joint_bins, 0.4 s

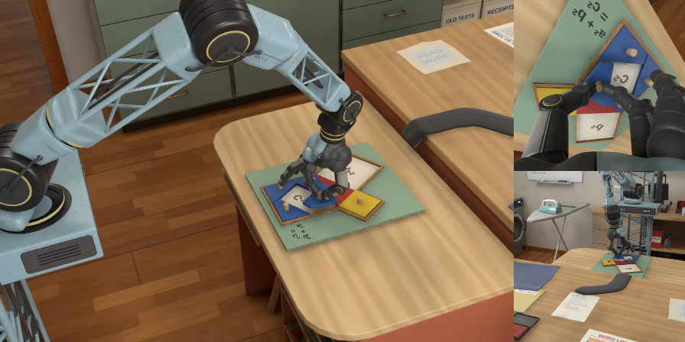R joints 20 54 32 96 -25 45 -105, 729 61 859, -12 13 -98, -57 80 18, 7, tips 0 -17 175, 30 95 176, 0 14 177, -30 95 176. Torso joints 547. Camera 204 -1175 1945, 22 77 -60, 94 -33 -7

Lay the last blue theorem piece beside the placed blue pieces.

128 129 128 128 128 127 128 0 128 128 128 128 128 128 128 128 128 128 128 128 128
